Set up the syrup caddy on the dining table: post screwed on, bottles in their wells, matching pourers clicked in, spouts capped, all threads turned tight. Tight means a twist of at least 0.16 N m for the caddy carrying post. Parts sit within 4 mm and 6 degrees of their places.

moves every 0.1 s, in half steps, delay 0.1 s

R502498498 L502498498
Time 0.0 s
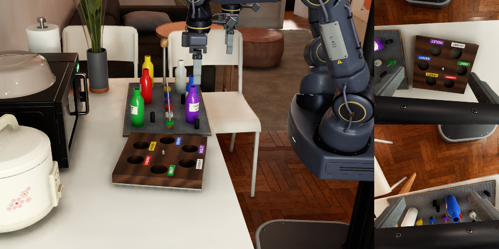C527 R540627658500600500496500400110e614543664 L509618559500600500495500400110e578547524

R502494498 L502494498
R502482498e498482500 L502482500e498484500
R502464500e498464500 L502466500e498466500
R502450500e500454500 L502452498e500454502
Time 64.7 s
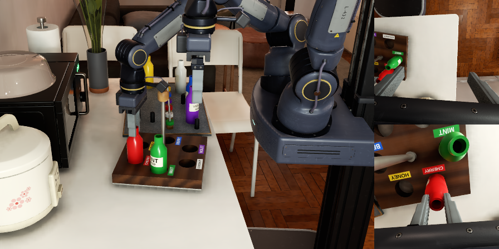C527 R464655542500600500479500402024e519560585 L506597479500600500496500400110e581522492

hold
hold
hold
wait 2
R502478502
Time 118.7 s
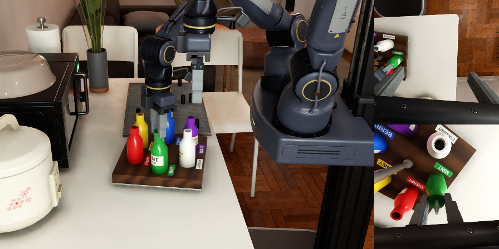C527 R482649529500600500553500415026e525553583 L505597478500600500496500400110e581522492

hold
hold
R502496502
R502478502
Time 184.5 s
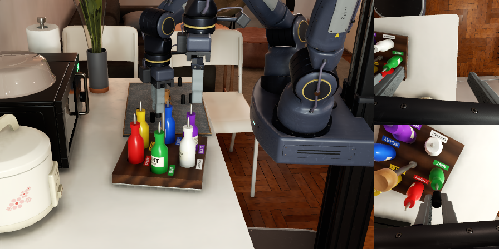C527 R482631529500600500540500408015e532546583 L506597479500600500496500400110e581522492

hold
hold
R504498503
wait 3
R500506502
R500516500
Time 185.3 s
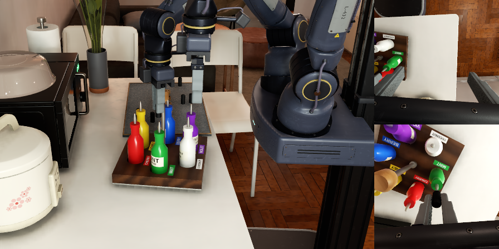C527 R482631529500600500540500408015e532546583 L505597479500600500496500400110e581522492

R500524500
R502528502
R502530502
R504532503
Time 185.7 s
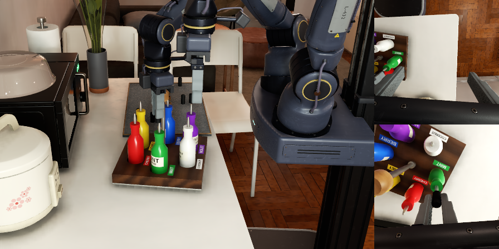C527 R482636529500600500540500408015e531548582 L505597478500600500496500400110e581522492

R503540504
R502528502
R502520502
R502518502
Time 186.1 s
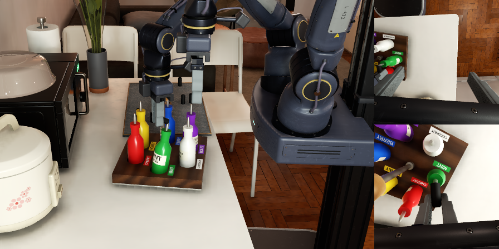C527 R482641529500600500540500408015e530550581 L505597478500600500496500400110e581522492

R502516502
R502512502
hold
hold
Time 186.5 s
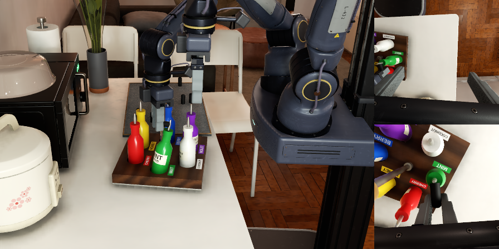C527 R482645529500600500540500408015e529551581 L505597478500600500496500400110e581522492

hold
R504486503
R504474503
R502478502
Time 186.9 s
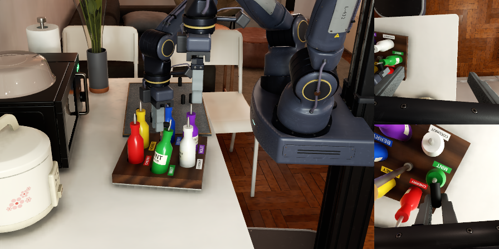C527 R482644529500600500540500408015e530551581 L505597478500600500496500400110e581522492

hold
hold
hold
R498498500
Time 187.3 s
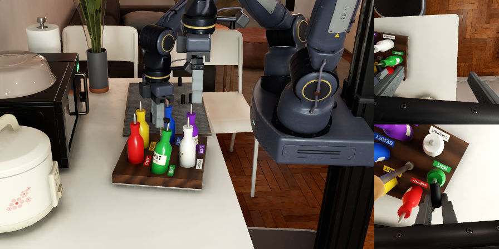C527 R482642529500600500540500408015e530550581 L505597478500600500496500400110e581522492

R494498497
R489498494
R485498492
R483500492
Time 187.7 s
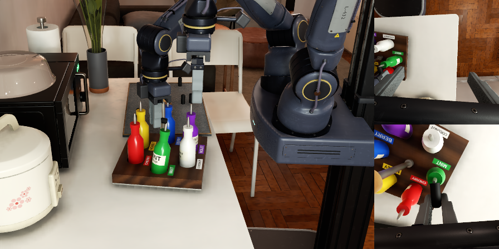C527 R480642528500600500540500408015e529551581 L505597479500600500496500400110e581522492

R483500492
R485498492
R487498492
R489498492
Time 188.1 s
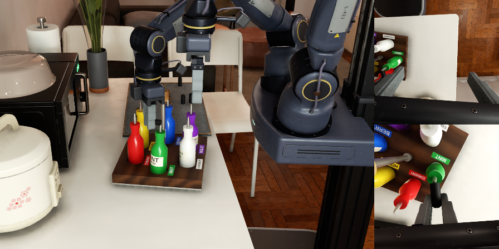C527 R476642526500600500540500408015e527555579 L505597478500600500496500400110e581522492

R489500494
R487498494
R483494492
R483478492
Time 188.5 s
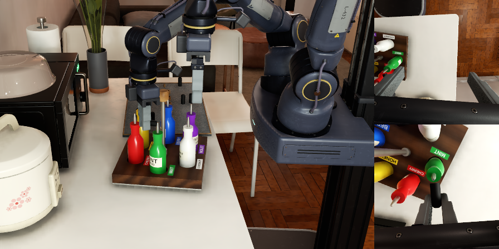C527 R473642524500600500540500408015e526558577 L505597479500600500496500400110e581522492

R484460496
R491446507500496500500
R496438518498490502500
R502444527497480504500
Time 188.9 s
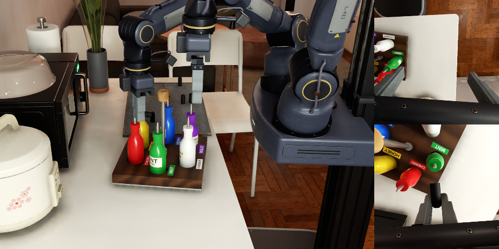C527 R470635523500600500541500409015e525560577 L505597478500600500496500400110e581522492

R508452531497472506500
R513464536497466508500
R515468540495464507500
R516472543495466505500
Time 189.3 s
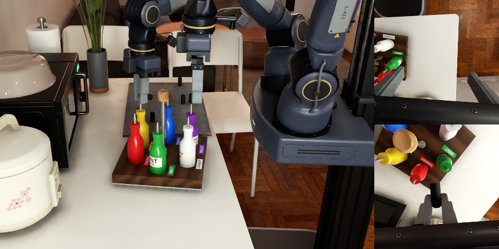C527 R471624530496600497560500420015e528550584 L505597479500600500496500400110e581522492

R518474543495466505500
R518478543495466505500
R518480547495464505500
R520484547494464503500
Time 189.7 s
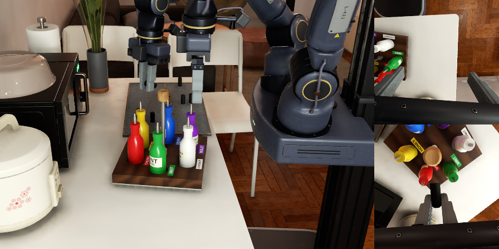C527 R475620539493599492578500437015e531540596 L505597479500600500496500400110e581522492

R522486547494466503500
R522488545494466503500
R522492545494466503500e515478552
R522496547494464503500
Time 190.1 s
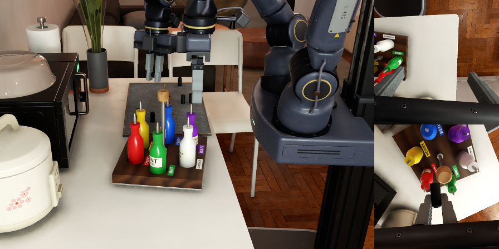C527 R479617548493599485591500459015e534534608 L505597479500600500496500400110e581522492

R522498549492464501500
R522502547492466501500
R522508545494466501500
R523516541494466501500
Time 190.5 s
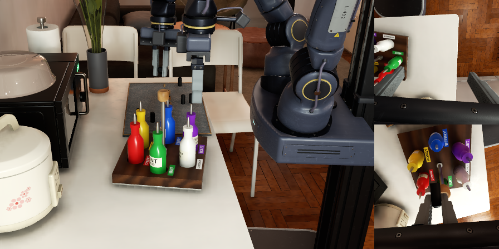C527 R483618558496598479599500484015e537531620 L505597479500600500496500400110e581522492

R521524539492468499500
R519542537494476499500
R514554530
R508552515500496500500
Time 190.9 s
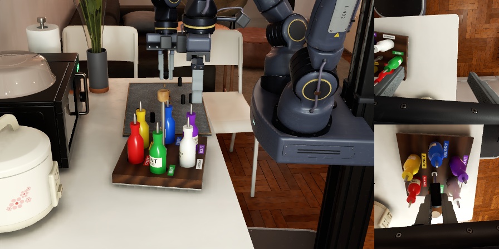C527 R487625566501597474600500504015e536531629 L505597479500600500496500400110e581522492

R503540506
R504522503
hold
hold
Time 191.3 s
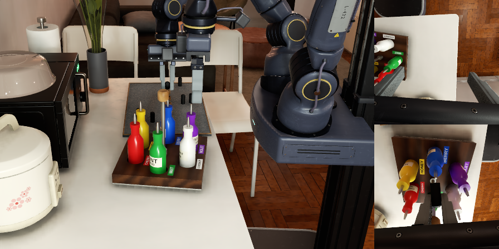C527 R487632567502597474600500505015e533534629 L505597479500600500496500400110e581522492

hold
R500498500488500500500
R502496500476500501500
R504496503468500500500
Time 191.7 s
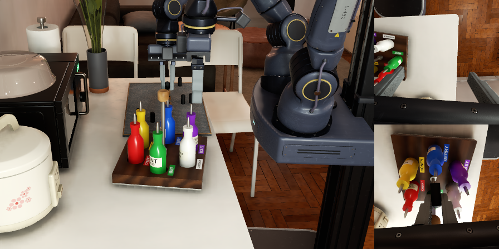C527 R487632567501596472600500505015e533534630 L506597478500600500496500400110e581522492

R504496503466500497500
R502496502462500497500
R502496502462500497500
R502496502462500499500
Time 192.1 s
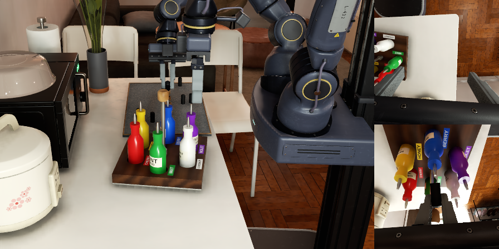C527 R487631567503584446600500505015e532538643 L505597479500600500496500400110e581522492

R503498504460500499500
R503498504460500499500
R503498504462500499500
R503498504464500499500
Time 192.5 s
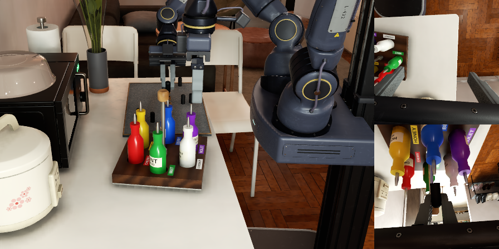C527 R488631568503566425600500505015e530548659 L505597479500600500496500400110e581522492

R501498504464500497500
R501498504468500498500
R501498506470500498500
R503498504482500500500
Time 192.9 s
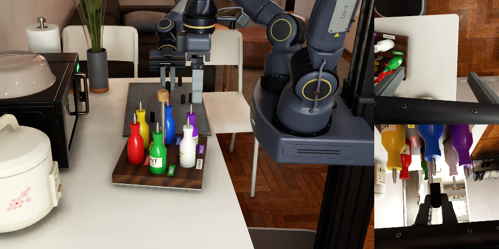C527 R488631568504546411600500504015e528564673 L505597479500600500496500400110e581522492

hold
R502498498
hold
hold
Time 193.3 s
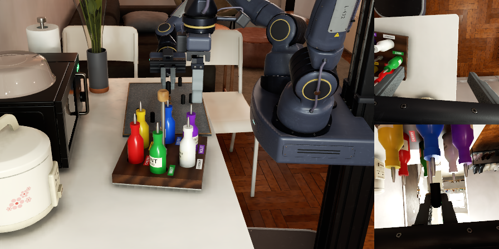C527 R488631569504540409600500504015e528570677 L506597479500600500496500400110e581522492

hold
R502500500
R502500498
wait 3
R500506500
R500514500
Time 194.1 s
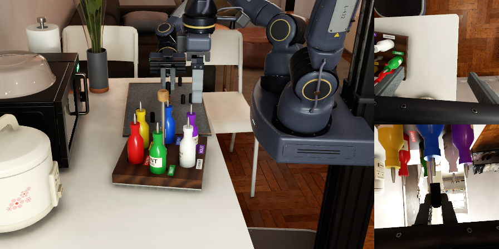C527 R488631568504541409600500504015e528570677 L505597479500600500496500400110e581522492

R500518500
R502518500
R502520500e492510497
R502524500
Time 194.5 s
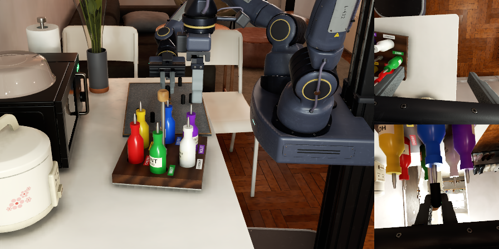C527 R487634568504541409600500505015e527573677 L505597479500600500496500400110e581522492

R502528502
R502528502
R502522502
R502518500
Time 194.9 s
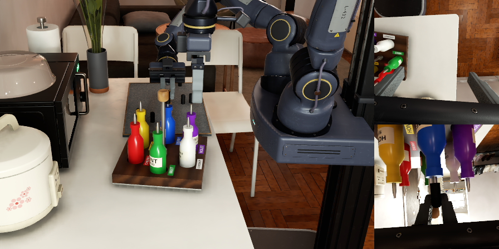C527 R488639568504540409600500505015e525576677 L506597479500600500496500400110e581522492

R502514502
R502512502
hold
hold
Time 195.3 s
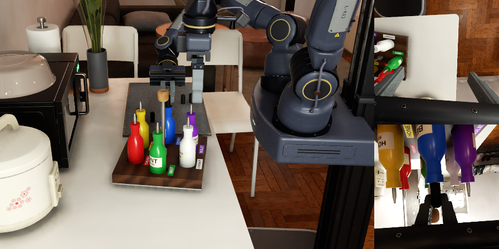C527 R488641568504540408600500505015e525578677 L506596479500600500496500400110e581522492

R500502502
R502494502
R502492500
hold
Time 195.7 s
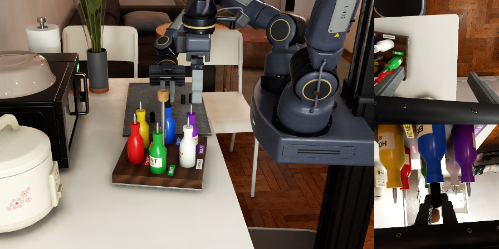C527 R487641568504540408600500505015e525577677 L505597479500600500496500400110e581522492

hold
R502496500
hold
R502500500
R502504500500500500513
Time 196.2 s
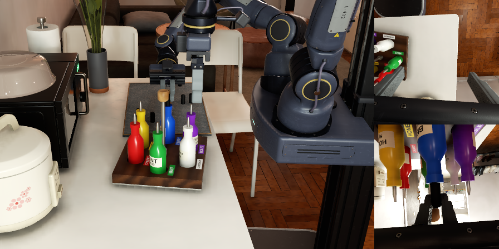C527 R488640568504541409600500504015e525576677 L505597479500600500496500400110e581522492

hold
hold
hold
hold
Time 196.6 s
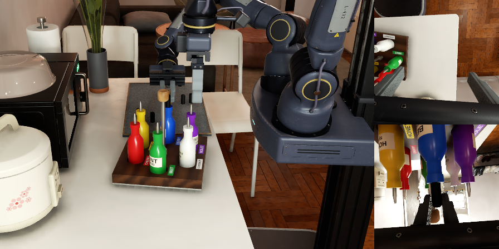C527 R488641568504541409600500505017e525577676 L505597479500600500496500400110e581522492

hold
R501498506
R500484528
R499470550
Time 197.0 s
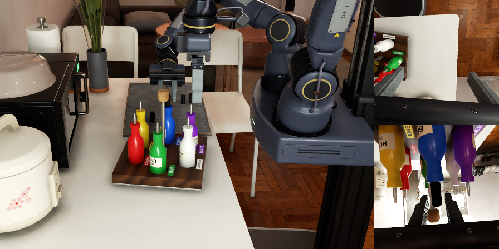C527 R488641569504541409600500505028e525577677 L505597479500600500496500400110e581522492

R496472558
R493484556500502500506
R488498547508508501500
R485510540516514500500
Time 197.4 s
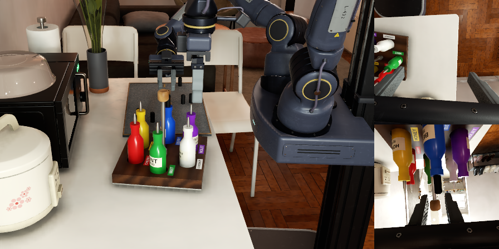C527 R486636580503541409600500504028e532572681 L506597479500600500496500400110e581522492

R485516534522520499500
R486518530527522498500
R488518531529524498500
R486520530529526498500
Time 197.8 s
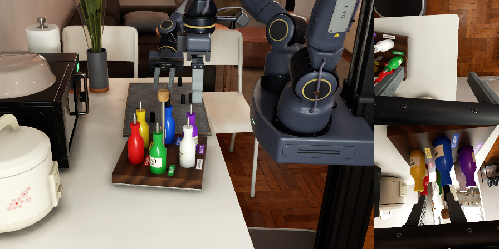C527 R482640588491556418599500488034e536563680 L505597479500600500496500400110e581522492

R488520531527526496500
R488520531527526494500
R488520531527524492500
R490520531528524490500
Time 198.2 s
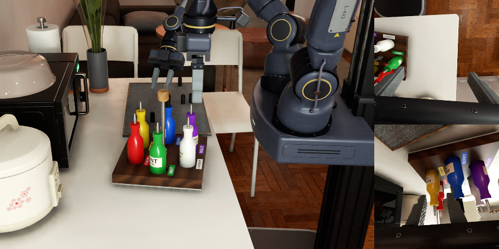C527 R480644594480570431596500472034e538552672 L505597479500600500496500400110e581522492

R490520531528526490500
R492520531526526489500
R492520531526526487500
R492520531524526487500
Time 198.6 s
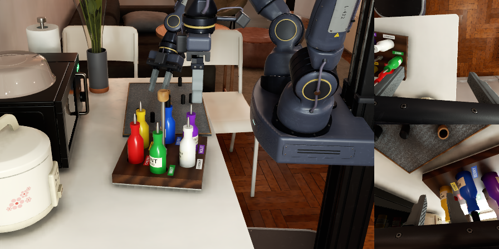C527 R477648600475583450589500455034e537542659 L505597479500600500496500400110e581522492

R492520531524524485500
R494520531524524483500
R494520529522526483500
R494522529522526483500
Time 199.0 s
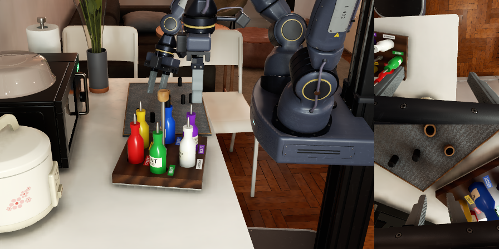C527 R475653608478593472578499438034e534537644 L505597479500600500496500400110e581522492

R496522530523526481500
R496520528521524481500
R498520528519526478500
R498522528517524478500
